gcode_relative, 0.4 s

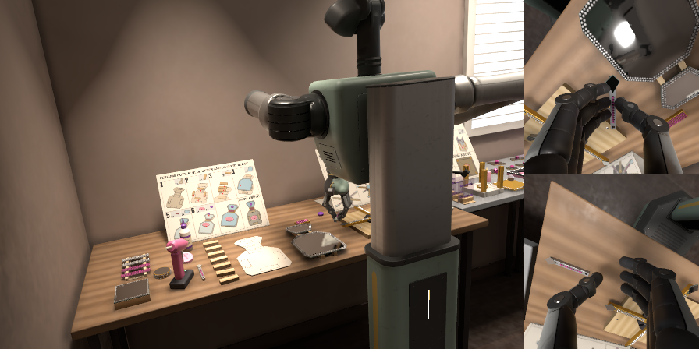R 237 -427 88, 0 0 -100, -53 85 0, 25, tips 0 -22 145, 23 20 147, 0 20 146, -23 20 147. L 315 -26 90, -1 0 -100, 72 69 0, 4, tips 0 13 144, 23 -11 146, 0 -8 146, -23 -6 147. Base. Camera -850 607 605, 93 -28 -25, -32 -94 -10

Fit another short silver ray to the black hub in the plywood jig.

T1 G91 G1 X-0.4 Y-0.6 Z-0.2 A0.0 B0.0 C0.0 S24.5
T2 G91 G1 X-0.4 Y-0.6 Z0.1 A0.0 B0.0 C0.0 S0.0
M100 (base) -10.4 -94.5 0.3
